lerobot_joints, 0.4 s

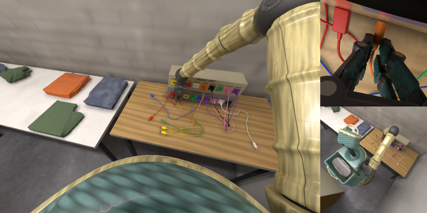R joints 122 -6 28 92 -42 -34 52, 772 73 63, 10 0 -99, 5 -100 1, 13. Torso joints 677. Base. Camera 123 23 702, 63 19 -76, 30 -96 0
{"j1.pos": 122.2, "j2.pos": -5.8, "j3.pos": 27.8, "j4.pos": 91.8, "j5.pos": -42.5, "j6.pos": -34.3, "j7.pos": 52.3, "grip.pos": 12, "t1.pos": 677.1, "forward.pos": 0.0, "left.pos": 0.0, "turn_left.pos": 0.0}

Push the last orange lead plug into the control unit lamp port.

{"j1.pos": 121.1, "j2.pos": -5.7, "j3.pos": 27.8, "j4.pos": 89.4, "j5.pos": -42.3, "j6.pos": -35.2, "j7.pos": 51.2, "grip.pos": 0, "t1.pos": 677.0, "forward.pos": 0.2, "left.pos": 0.0, "turn_left.pos": 0.0}
